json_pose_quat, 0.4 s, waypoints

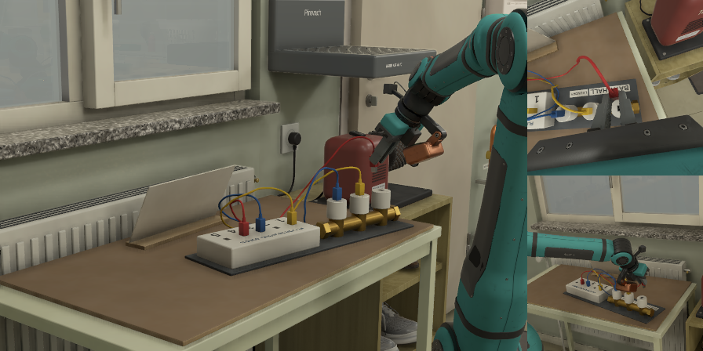R 396 -318 168, 57 -13 -81, -21 -98 0, 14. Base. Camera -311 1401 512, 49 -84 -21, -86 -51 1
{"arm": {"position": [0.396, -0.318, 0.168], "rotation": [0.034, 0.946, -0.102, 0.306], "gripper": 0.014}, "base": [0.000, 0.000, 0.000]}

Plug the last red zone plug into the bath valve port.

{"arm": {"position": [0.372, -0.308, 0.143], "rotation": [0.054, 0.928, -0.146, 0.339], "gripper": 0.000}}
